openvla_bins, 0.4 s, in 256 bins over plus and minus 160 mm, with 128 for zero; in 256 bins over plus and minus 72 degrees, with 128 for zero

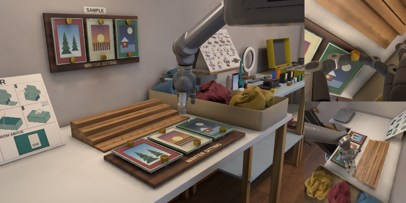R 135 38 1106, 2 91 41, 24 -40 88, 17, tips 0 -22 158, 30 103 172, 0 19 160, -30 103 172. Camera 401, -3 -97 -25

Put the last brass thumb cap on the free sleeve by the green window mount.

138 130 119 127 63 92 4 128 128 128 128 128 128 128 128 128 128 128 128
